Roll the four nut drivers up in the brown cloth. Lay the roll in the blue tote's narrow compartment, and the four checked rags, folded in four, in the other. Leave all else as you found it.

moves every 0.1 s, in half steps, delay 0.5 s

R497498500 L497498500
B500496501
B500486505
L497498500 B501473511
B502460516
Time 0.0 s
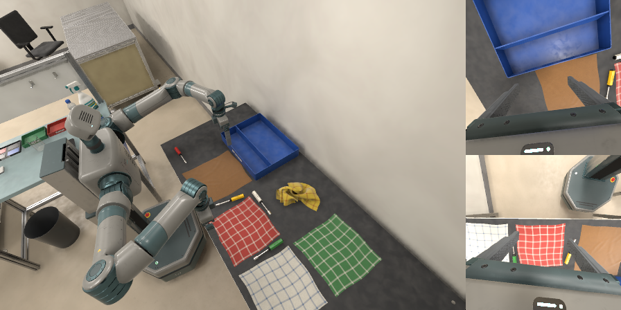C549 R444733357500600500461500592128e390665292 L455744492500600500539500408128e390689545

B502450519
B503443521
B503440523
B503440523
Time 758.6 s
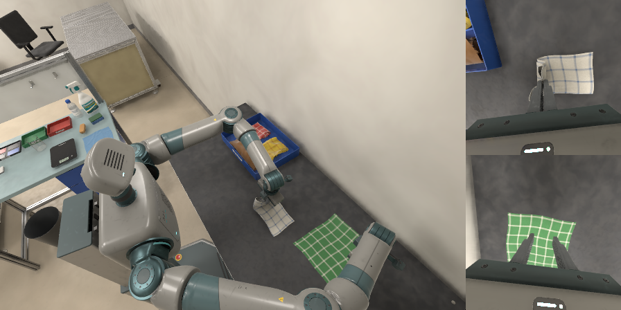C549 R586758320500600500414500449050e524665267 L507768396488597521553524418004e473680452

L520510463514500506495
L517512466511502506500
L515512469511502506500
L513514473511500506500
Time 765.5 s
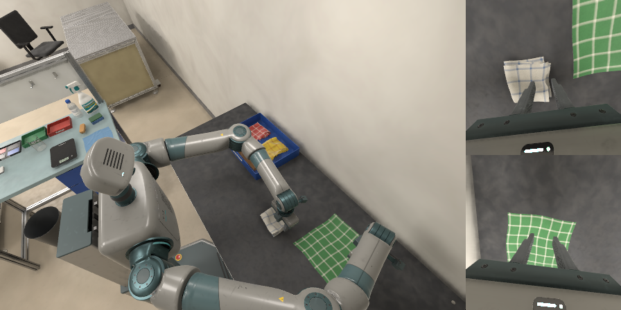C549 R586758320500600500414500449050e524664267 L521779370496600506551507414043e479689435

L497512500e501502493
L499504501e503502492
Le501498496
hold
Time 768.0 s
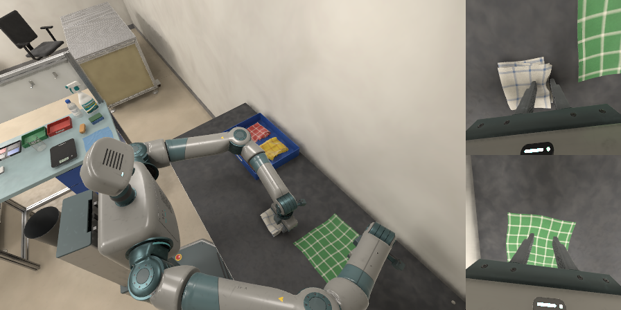C549 R586758320500600500414500449050e524665267 L521784371496600506551507414030e479692435

L493504510501500501495
L493504510
L493504510501500501495
L493504510
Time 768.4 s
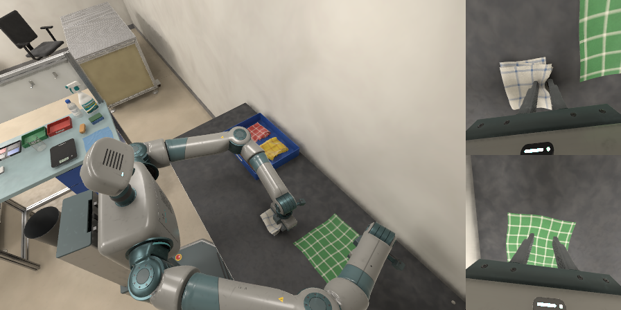C549 R586758320500600500414500449050e524665267 L521784371496600507550508414023e479692435

L491504508503500500497
L491504508
L493504510501498501496
L493504510503498503500
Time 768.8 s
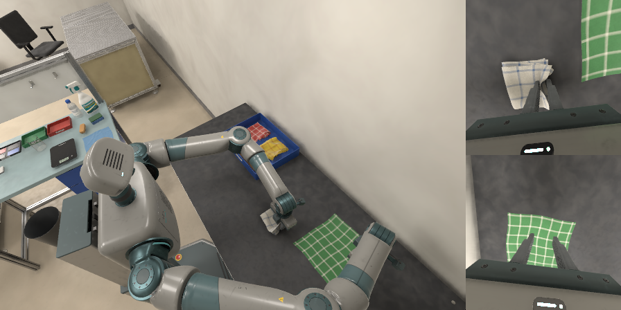C549 R586758320500600500414500449050e524665267 L520784372496600508550509414013e478692436

L493504510
L493504510504500501500
L493504510
hold
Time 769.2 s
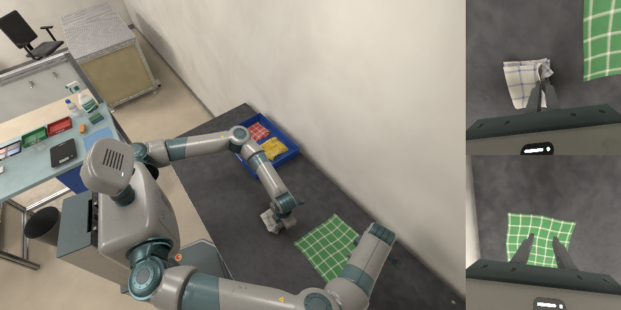C549 R586758320500600500414500449050e524664267 L520784373496600509550509414007e478692436

L493504507501500501500
hold
L494506506
hold
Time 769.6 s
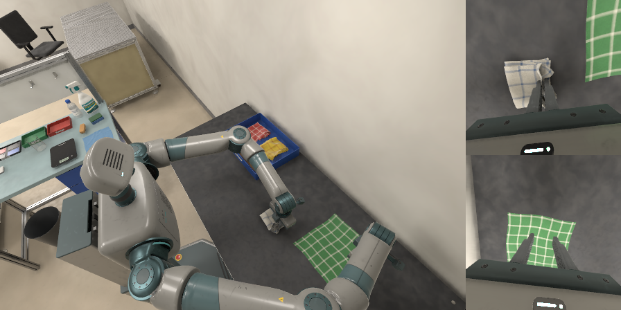C549 R586758320500600500414500449050e524664267 L519784374495599510551511415007e478692436

hold
L494500506500500500500
L493494507499500499500
L493486510496500499500
L493476510494500497500
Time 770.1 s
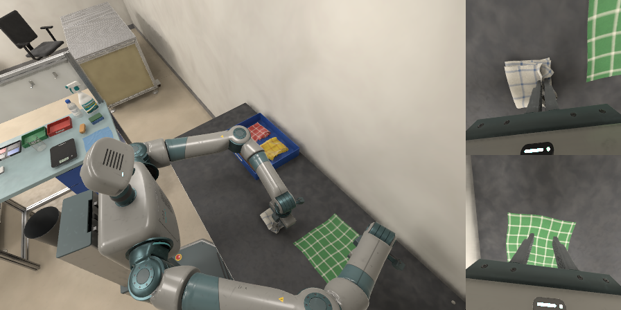C549 R586758320500600500414500449050e524664267 L519784374495599510551511415007e478692436

L493468510493500496500
L491462511493500496490
L491458511492500494500
L491452514490500496500
L491450514492500497500
